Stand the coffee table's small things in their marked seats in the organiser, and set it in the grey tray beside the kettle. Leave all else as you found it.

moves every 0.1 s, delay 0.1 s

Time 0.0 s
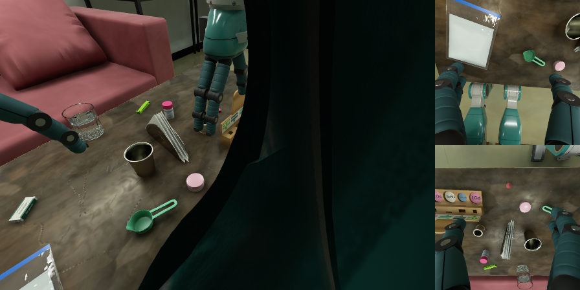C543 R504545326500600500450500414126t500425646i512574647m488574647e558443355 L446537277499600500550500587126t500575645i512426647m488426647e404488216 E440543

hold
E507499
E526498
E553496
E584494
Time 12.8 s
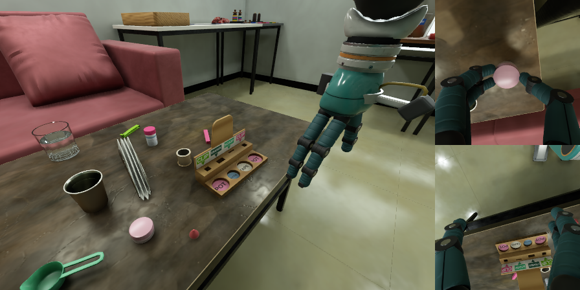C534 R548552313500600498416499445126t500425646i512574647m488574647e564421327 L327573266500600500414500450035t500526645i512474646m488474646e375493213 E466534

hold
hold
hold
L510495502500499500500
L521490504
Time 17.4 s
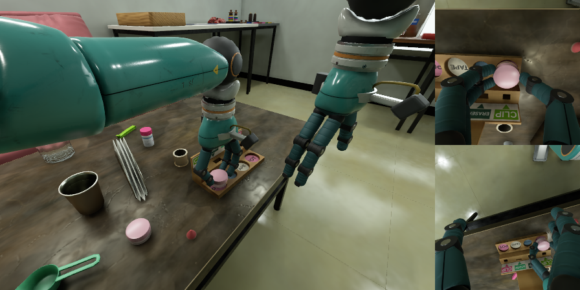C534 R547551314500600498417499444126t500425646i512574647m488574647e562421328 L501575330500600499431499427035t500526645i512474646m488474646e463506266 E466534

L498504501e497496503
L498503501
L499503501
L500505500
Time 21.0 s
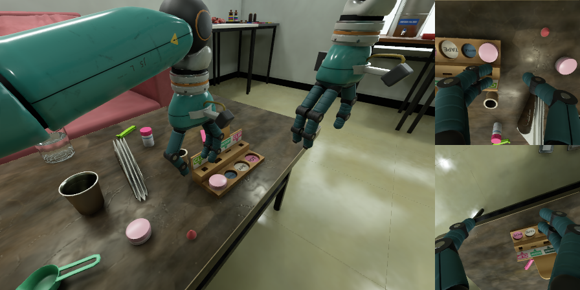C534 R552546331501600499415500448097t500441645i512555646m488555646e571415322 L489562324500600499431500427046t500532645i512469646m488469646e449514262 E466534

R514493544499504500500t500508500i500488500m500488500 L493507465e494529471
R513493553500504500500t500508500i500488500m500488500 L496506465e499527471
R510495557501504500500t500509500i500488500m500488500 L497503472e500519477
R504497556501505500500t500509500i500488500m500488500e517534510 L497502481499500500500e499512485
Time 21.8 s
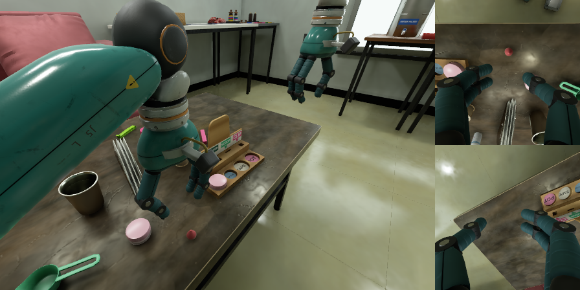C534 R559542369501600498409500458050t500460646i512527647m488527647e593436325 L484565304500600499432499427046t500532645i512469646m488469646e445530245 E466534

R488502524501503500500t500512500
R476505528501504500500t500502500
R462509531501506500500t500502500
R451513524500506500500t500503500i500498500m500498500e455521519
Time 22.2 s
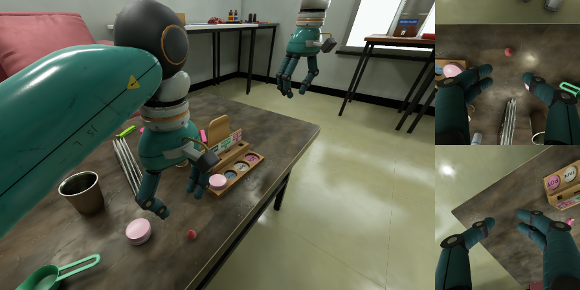C534 R553543380501600499407500463033t500472646i512522647m488522647e579436331 L484565304500600499432499427046t500532645i512469646m488469646e445530246 E466534

R446515515500506501500t500512497i500492498m500492498e464525514
R446517507501505501500t500505500i500501500m500501500e467525511
R446518502501504500500t500506499i500497499m500497499e467525508 Le500500501
R458515499500504500500t500498501i500504501m500504501e479525505
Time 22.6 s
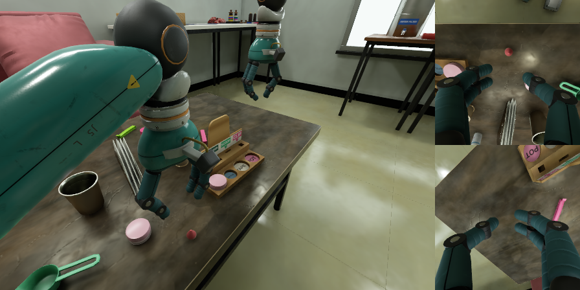C534 R530549388500600499404500471022t500479644i512518646m488518646e561446338 L484565304500600499432499427046t500532645i512469646m488469646e445530246 E466534

R471511498e493524503 L500500500
R479509497e503527502
R486506498501501501500e506521501
R494503499e505509500
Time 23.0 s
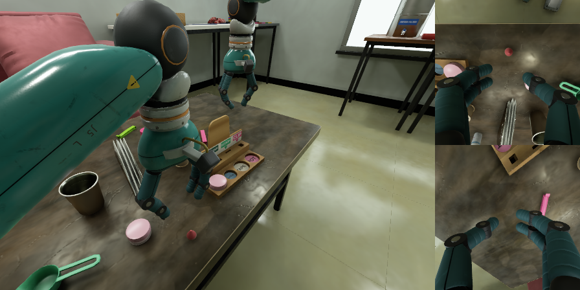C534 R515555387501600499403500474027t500478645i512521646m488521646e556458339 L484565304500600499432499427046t500532645i512469646m488469646e445530246 E466534

hold
R499499499500500500500
R499499500
hold
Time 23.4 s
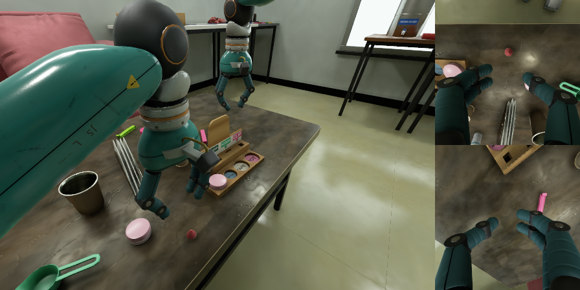C534 R514556387500600500403500475027t500477645i512522647m488522647e557460339 L484565304500600499432499427046t500532645i512469646m488469646e445530246 E466534

hold
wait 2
R502498501
R507493503501500499500
R514486506502500498500
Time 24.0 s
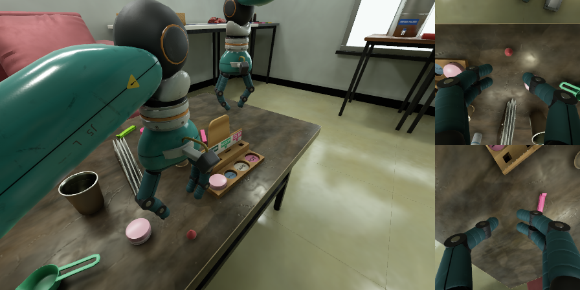C534 R514555387500600500403500475027t500477645i512522647m488522647e557460339 L484565304500600499432499427046t500532645i512469646m488469646e445530246 E466534

R521479508502500497500
R529474510503501496500
R535469510504501495500
R542466508503502494500
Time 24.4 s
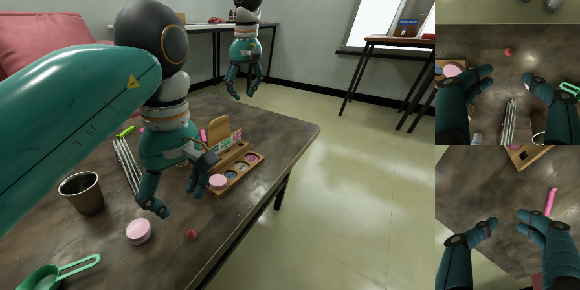C534 R523547391504600503403505476027t500477645i512522647m488522647e563454338 L484565304500600499432499427046t500532645i512469646m488469646e445530246 E466534

R547465505503502494500
R551465501503503495500e536478486
R554467495502503495500
R555472489501504495500
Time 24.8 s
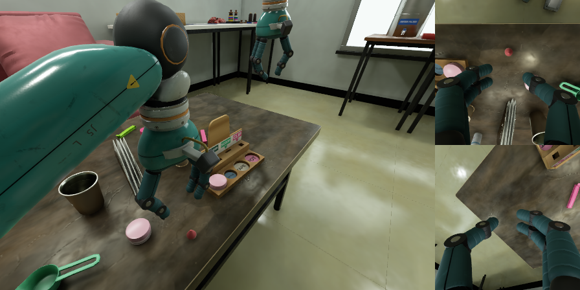C534 R543532393513599509403514479027t500477645i512522647m488522647e578445334 L484565304500600499432499427046t500532645i512469646m488469646e445530246 E466534

R554479484500504496500
R550486479500504497500
R544494473499504498500
R536502470498503500500e541519473
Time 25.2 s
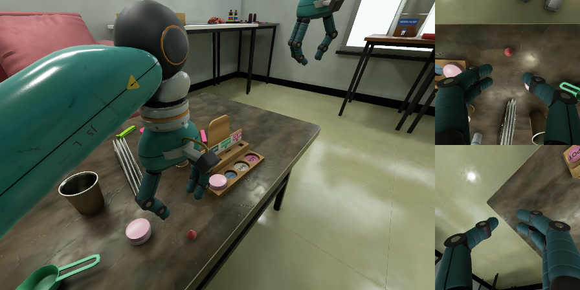C534 R566522386518598509403520485028t500477645i512522647m488522647e598443324 L484565304500600499432499427046t500532645i512469646m488469646e445530246 E466534

R527508468497502501500e537529474
R518516465496501503500e533537475
R509520466496500504500e527539476
R499521469496499504500e519540481
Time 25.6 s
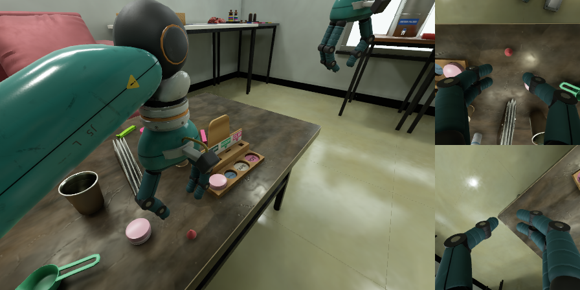C534 R578525372517598505402517488028t500477645i512522647m488522647e614454312 L484565304500600499432499427046t500532645i512469646m488469646e445530246 E466534

R491522471497498505500e512543484
R485521474497497505500e507542487
R481518477498496505500e502540490
R479515481499496505500e499537491
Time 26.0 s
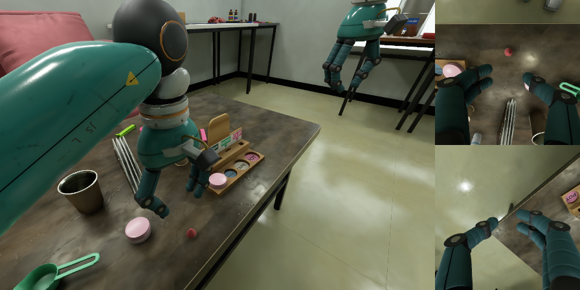C534 R575534360510600501402510484028t500477645i512522647m488522647e620472305 L484564304500600499432499427046t500532645i512469646m488469646e445530246 E466534

R480513483499496505500e497533493
R481510486499497504500e495527496
R484507490499498503500e496520497
R489504493500498503500e496514498
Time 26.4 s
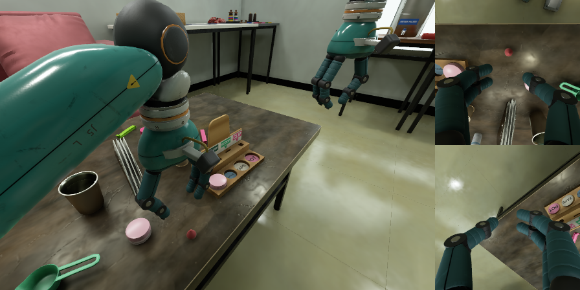C534 R566540352503600500402503478028t500477645i512522647m488522647e619487302 L484565304500600499432499427046t500532645i512469646m488469646e445530246 E466534

R494503496e498508498
Re499504499
hold
hold
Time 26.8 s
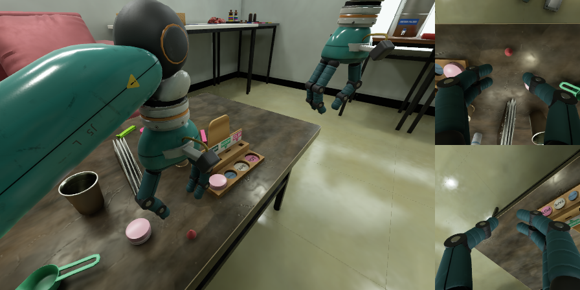C534 R563541350500600500403500477028t500477645i512522647m488522647e618491301 L484565304500600499432499427046t500532645i512469646m488469646e445530246 E466534

hold
R490497495500498500500t500495500i500505500m500505500 L491496503
R478496489500495500500t500486500i500514500m500514500 L480492507
R466498483500493500500i500514500m500514500 L469491511e475491508
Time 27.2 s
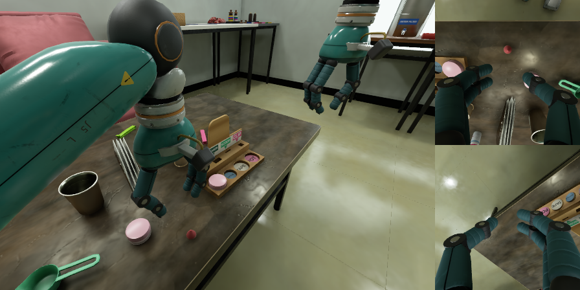C534 R560540349500600500403500475032t500475645i512524647m488524647e618491301 L481564305500600499432499427046t500532645i512469646m488469646e444530246 E466534

R456502478499492500500t500490500 L460491515e462484511
R448505475499492500500 L451491517e458482509
R445508473500491500500e472498535 L445493515e462485502
R444511472500491500500 L442495507
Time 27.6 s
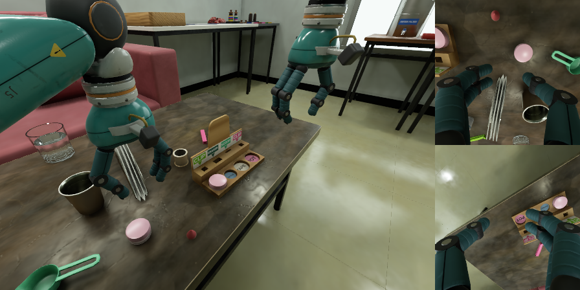C534 R540542339501600500407500463056t500463645i512536647m488536647e611491311 L463560312500600499432499427046t500532645i512469646m488469646e430524249 E466534

R444513472500491501500 L444497495
R444515472499491501500e452525527 L455500477e463502473
R444515471499491500500e447521526 L466503459e462505462
R445516472500491500500e444522520 L481505447e471511455
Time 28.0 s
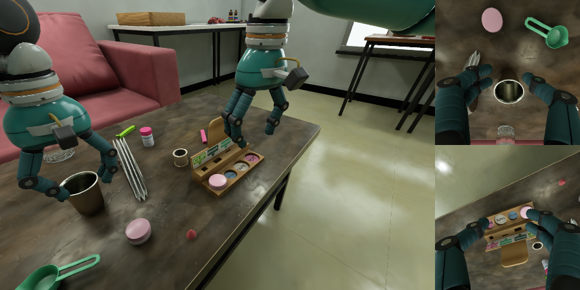C534 R516548326501600500413500451056t500463645i512536647m488536647e592498325 L441559306500600499432500427046t500532645i512469646m488469646e415522243 E466534

R446518472500491501500e443519516 L494506443
R447519472499491501500e442519510 L502507442
R447520473499491500500e441515507 L504507444
R447522473500491500500e441514501 L504507449
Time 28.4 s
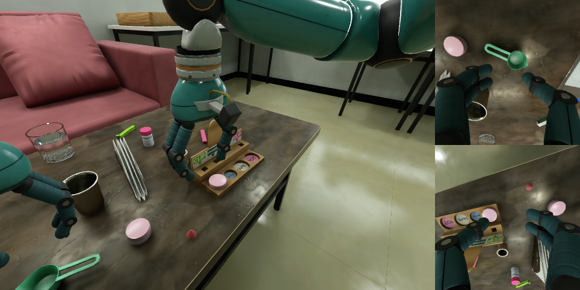C534 R492555314500600499420500439056t500463645i512536647m488536647e567507332 L439562281500600500432500427046t500532645i512469646m488469646e405528222 E466534

R448523474500492501500 L503508457
R455523477500493501500 L501507470
R462522481500493500500 L500505479
R473518486500494501500 L499502490
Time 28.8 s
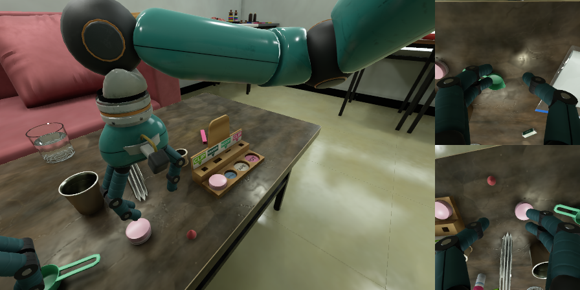C534 R471565303501600500428500430056t500463645i512536647m488536647e543513330 L440565265500600500432499427046t500532645i512469646m488469646e403531206 E466534

R483513491500496501500
R492507496 L500500500
hold
hold
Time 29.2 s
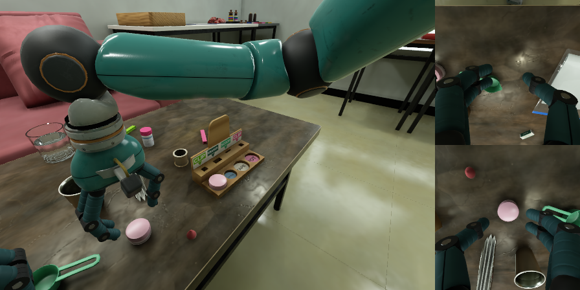C534 R464570300501600500432500427056t500463645i512536647m488536647e534516326 L439565263500600499432499427046t500532645i512469646m488469646e403531203 E466534

hold
R501508500t500502500i500498500m500498500
R501516499t500506500i500496500m500496500
R501518499t500502500i500499500m500499500
R501514499t500505499i500496499m500496499
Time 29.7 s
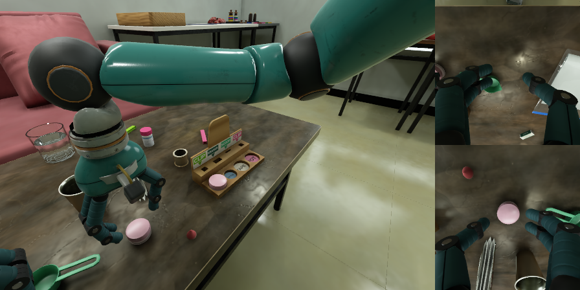C534 R465573300500600500432500427053t500464645i512535647m488535647e535517325 L439565263500600499432499427046t500532645i512469646m488469646e403531203 E466534

R500512500t500498500i500501500m500501500
R500510500i500501500m500501500
R500506500
hold
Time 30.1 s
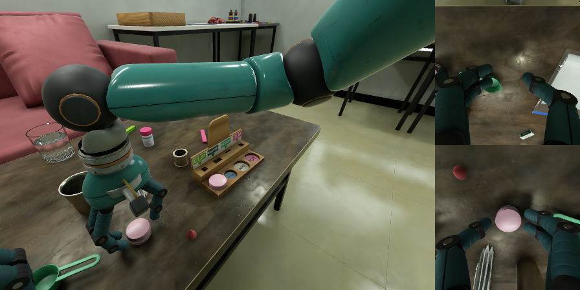C534 R465579300500600500432500427051t500466645i512534646m488534646e536519324 L439565263500600499432499427046t500532645i512469646m488469646e403531203 E466534

hold
Rt500504500i500496500m500496500
Rt500505500i500495500m500495500
hold
Rt500505500i500495500m500495500
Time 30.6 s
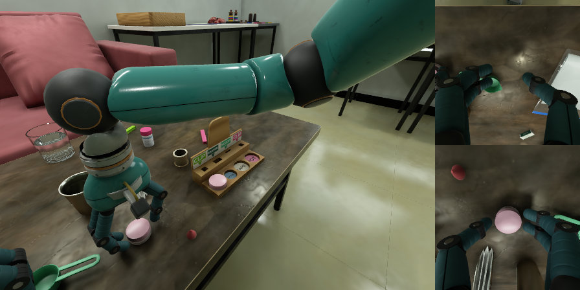C534 R465579300500600500432500427046t500468645i512531647m488531647e536519324 L439565263500600499432499427046t500532645i512469646m488469646e403531203 E466534

Rt500505500i500495500m500495500
Rt500505500i500495500m500495500
Rt500505500i500495500m500495500
Rt500499500i500495500m500501500
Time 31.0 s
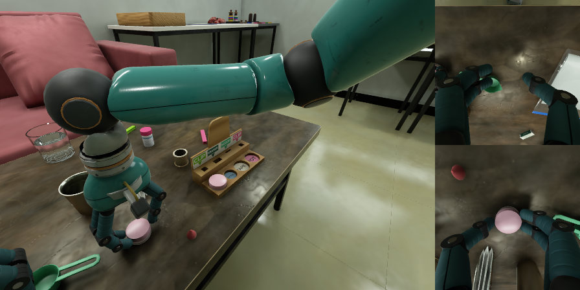C534 R465579300500600500432500427037t500472646i512526647m488527647e536519324 L439565263500600499432499427046t500532645i512469646m488469646e403531203 E466534

Rt500503499i500498499m500498499
Rt500506498i500497499m500495499
R500499500t500508498
R500493500t500506498m500496499
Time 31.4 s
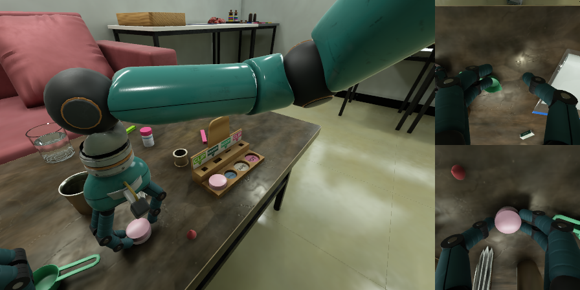C534 R465579300500600500432500427036t500473645i512525646m488526646e536519324 L439565263500600499432499427046t500532645i512469646m488469646e403531203 E466534

R500487499t500506499i500496499
R500485499m500495499
R500487500
R500493501
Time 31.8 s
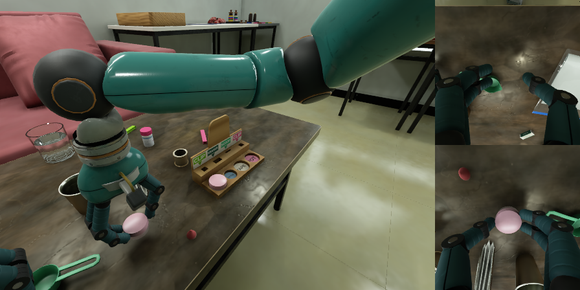C534 R465574299500600500432500427036t500473645i512525646m488527647e535518325 L439565263500600499432499427046t500532645i512469646m488469646e403531203 E466534

R500498500
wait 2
R500500500
R502499501
R509494503
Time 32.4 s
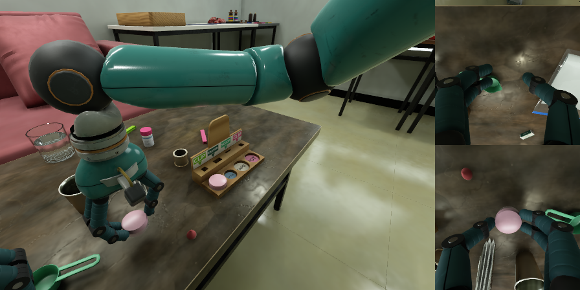C534 R465573300500600500432500427036t500473645i512525646m488527647e535517325 L439565263500600499432499427046t500532645i512469646m488469646e403531203 E466534

R519489507
R533487513
R544487518
R551489523
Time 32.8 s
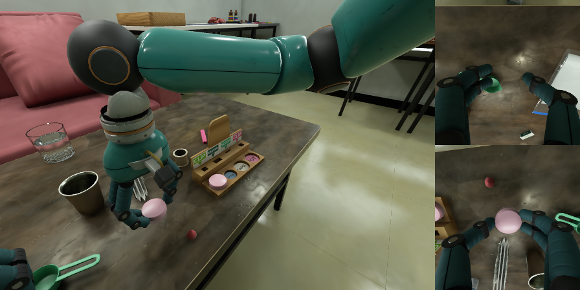C534 R476568304500600500432500427036t500473645i512525646m488527647e543515329 L439565263500600499432499427046t500532645i512469646m488469646e403531203 E466534

R554491528
R553494534t500507498i500495499
R550497538
R548499543
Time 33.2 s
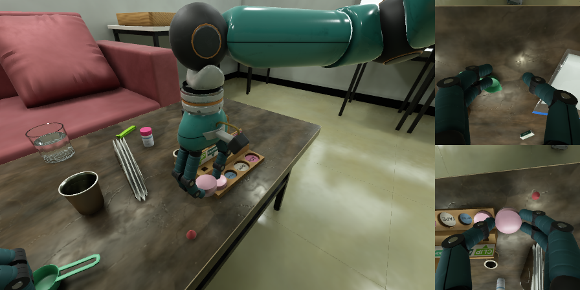C534 R498565317500600500432500427035t500474645i512525646m488527647e568505333 L439565263500600499432499427046t500532645i512469646m488469646e403531203 E466534

R544501545
R539503549
R535506551
R529509548501500500500
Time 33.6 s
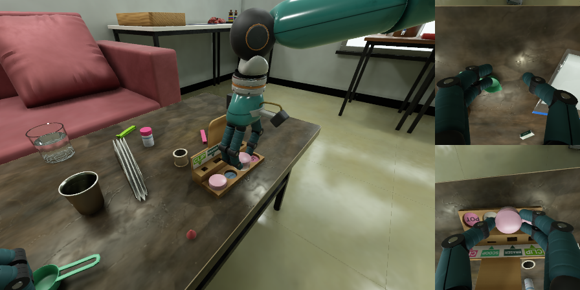C534 R517566337500600500432500427035t500474645i512525646m488527647e587489332 L439565263500600499432499427046t500532645i512469646m488469646e403531203 E466534

R523511542
R515511530
R510510520
R505506509
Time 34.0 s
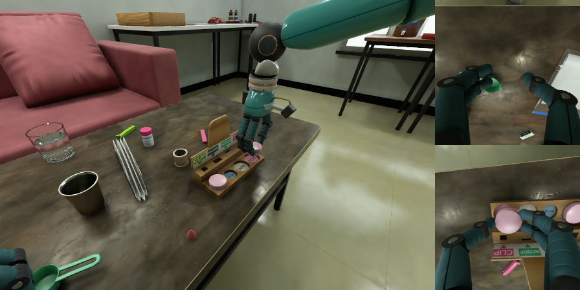C534 R525571353500600500432500427035t500474645i512525646m488527647e591485331 L439565263500600499432499427046t500532645i512469646m488469646e403531203 E466534

hold
hold
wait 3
R499500499
hold
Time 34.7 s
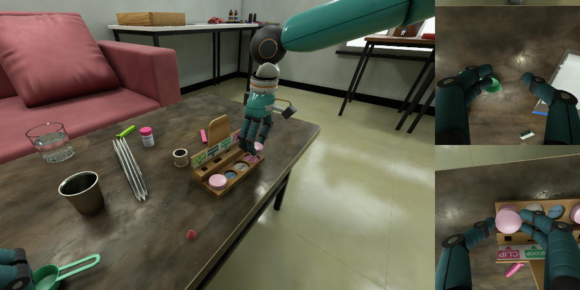C534 R526572355500600500432501427035t500474645i512525646m488527647e591485331 L439565263500600499432499427046t500532645i512469646m488469646e403531203 E466534

hold
hold
R499505500
R499510500
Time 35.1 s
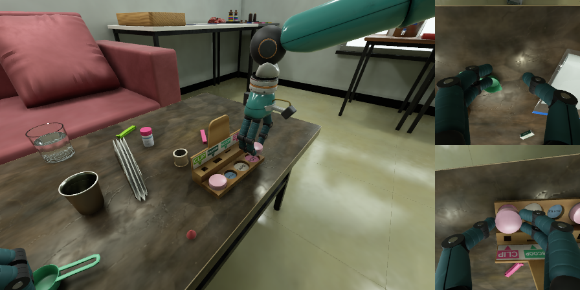C534 R526572354500600500432501427035t500474645i512525646m488527647e591485331 L439565263500600499432499427046t500532645i512469646m488469646e403531203 E466534

R499510501
R499507502
R499504502
R499503501
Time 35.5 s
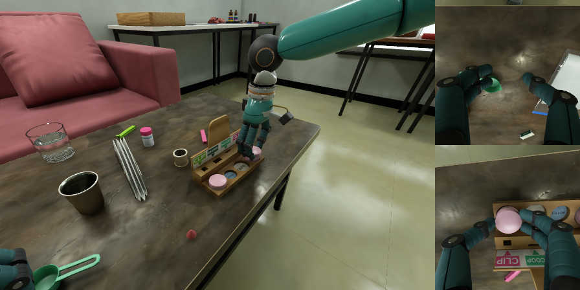C534 R526576355500600500432501427035t500474645i512525646m488527647e590488330 L439565263500600499432499427046t500532645i512469646m488469646e403531203 E466534

R499503501
R499504501
R499504500
R500505499
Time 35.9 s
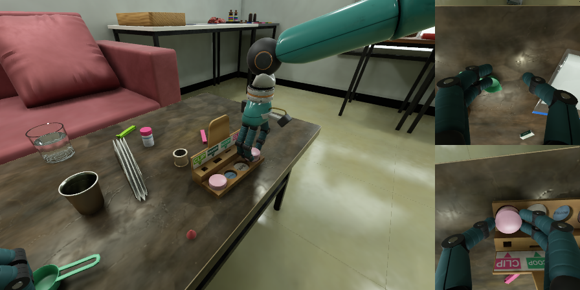C534 R525577355500600500432501427035t500474645i512525646m488527647e589489331 L439565263500600499432499427046t500532645i512469646m488469646e403531203 E466534

hold
hold
hold
Rt500503499i500498499m500497499
Rt500501500i500499500m500499500
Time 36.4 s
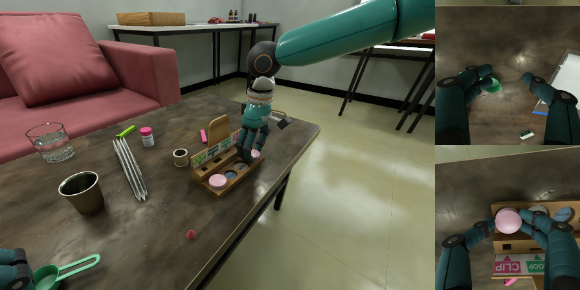C534 R525578355500600500432501427035t500474645i512525646m488527647e589490330 L439565263500600499432499427046t500532645i512469646m488469646e403531203 E466534

Rt500499500i500502500m500502500
Rt500497500i500503500m500503500
Rt500496500i500504500m500504500
hold
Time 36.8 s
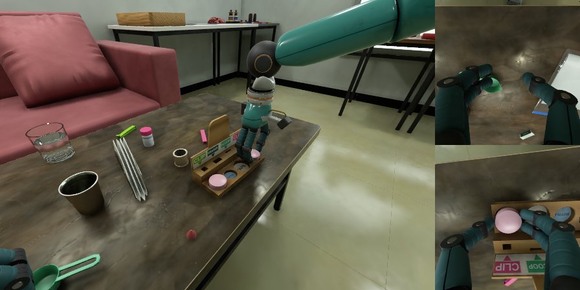C534 R525578355500600500432501427040t500471645i512528647m488529647e589490330 L439565263500600499432499427046t500532645i512469646m488469646e403531203 E466534

Ri500503500
hold
R500496500t500499500
R501488499
R502481498
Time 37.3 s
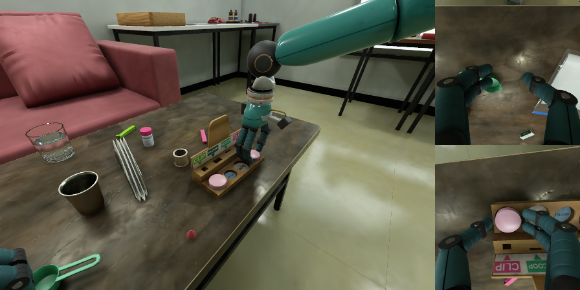C534 R525578355500600500432501427045t500469645i512531647m488531647e589490330 L439565263500600499432499427046t500532645i512469646m488469646e403531203 E466534

R503477497
R504478496
R504483496
R503489497e504486501
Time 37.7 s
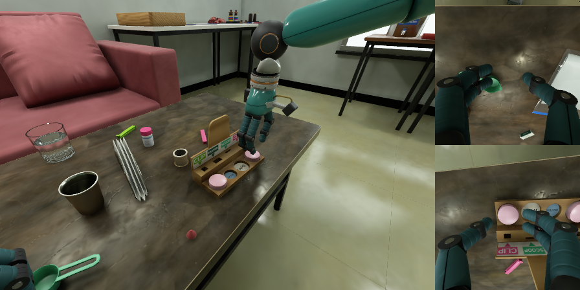C534 R527569354500600501432501427046t500468645i512531647m488531647e592483331 L439565263500600499432499427046t500532645i512469646m488469646e403531203 E466534

Re501493501
hold
hold
hold
